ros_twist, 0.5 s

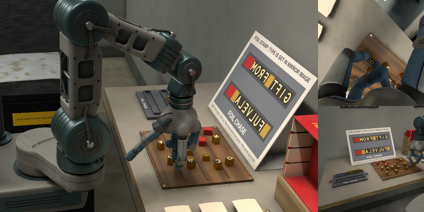R 392 -102 51, 1 0 -100, 14 99 0, 16, tips 0 -18 157, 125 0 137, 0 17 157, 24 0 98. Base. Camera -18 -1222 758, 27 87 -42, 96 -28 5

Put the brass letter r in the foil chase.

twist: {linear: {x: 0.049, y: 0.184, z: 0.019}, angular: {x: 0.01, y: 0.00, z: -0.59}}
gripper: {position: 0.001}
thumb: {thumb_x: 0.000, thumb_y: 0.000, thumb_z: 0.000}
index: {index_x: 0.000, index_y: 0.000, index_z: 0.000}
middle: {middle_x: 0.000, middle_y: 0.000, middle_z: 0.000}
ring: {ring_x: 0.000, ring_y: 0.000, ring_z: 0.000}
cmd_vel: {linear: {x: 0.000, y: 0.000}, angular: {z: 0.000}}
